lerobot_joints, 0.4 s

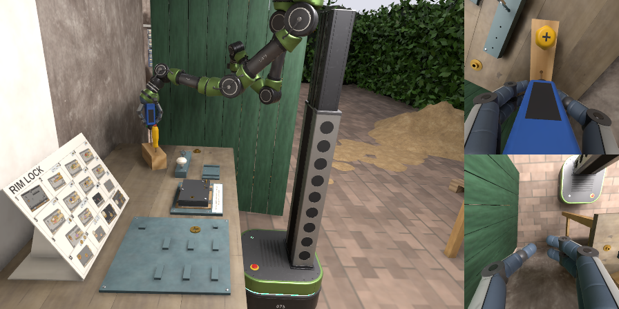R joints 37 0 138 -30 -107 -149, 325 -470 303, -1 0 -100, -8 100 0, 16, tips 0 -17 146, 12 16 147, -12 16 146. L joints -18 38 62 -29 -71 -130, 722 58 195, 2 -2 -100, 88 47 0, 35, tips 0 26 144, 12 -27 146, -12 -26 146. Torso joints 789. Base. Camera 339 1507 616, -2 -93 -37, -100 -1 6
{"right_j1.pos": 36.9, "right_j2.pos": 0.2, "right_j3.pos": 137.9, "right_j4.pos": -30.2, "right_j5.pos": -106.7, "right_j6.pos": -148.7, "right_grip.pos": 12, "right_thumb_x.pos": 0.0, "right_thumb_y.pos": -17.0, "right_thumb_z.pos": 145.5, "right_index_x.pos": 11.5, "right_index_y.pos": 15.8, "right_index_z.pos": 147.1, "right_middle_x.pos": -11.5, "right_middle_y.pos": 15.8, "right_middle_z.pos": 146.5, "left_j1.pos": -18.5, "left_j2.pos": 37.8, "left_j3.pos": 61.9, "left_j4.pos": -29.0, "left_j5.pos": -71.2, "left_j6.pos": -130.2, "left_grip.pos": 28, "left_thumb_x.pos": 0.0, "left_thumb_y.pos": 26.0, "left_thumb_z.pos": 144.3, "left_index_x.pos": 11.5, "left_index_y.pos": -26.5, "left_index_z.pos": 146.0, "left_middle_x.pos": -11.5, "left_middle_y.pos": -26.3, "left_middle_z.pos": 146.2, "t1.pos": 789.3, "forward.pos": 0.0, "left.pos": 0.0, "turn_left.pos": 0.0}

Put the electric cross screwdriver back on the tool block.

{"right_j1.pos": 36.9, "right_j2.pos": 0.2, "right_j3.pos": 138.0, "right_j4.pos": -30.2, "right_j5.pos": -106.7, "right_j6.pos": -148.7, "right_grip.pos": 12, "right_thumb_x.pos": 0.0, "right_thumb_y.pos": -16.9, "right_thumb_z.pos": 145.5, "right_index_x.pos": 11.5, "right_index_y.pos": 15.7, "right_index_z.pos": 147.1, "right_middle_x.pos": -11.5, "right_middle_y.pos": 15.0, "right_middle_z.pos": 146.4, "left_j1.pos": -18.5, "left_j2.pos": 37.8, "left_j3.pos": 54.8, "left_j4.pos": -30.4, "left_j5.pos": -65.0, "left_j6.pos": -126.4, "left_grip.pos": 16, "left_thumb_x.pos": 0.0, "left_thumb_y.pos": -5.8, "left_thumb_z.pos": 130.4, "left_index_x.pos": 11.5, "left_index_y.pos": 0.5, "left_index_z.pos": 136.5, "left_middle_x.pos": -11.5, "left_middle_y.pos": 0.5, "left_middle_z.pos": 136.4, "t1.pos": 789.4, "forward.pos": -0.1, "left.pos": 0.0, "turn_left.pos": 0.0}
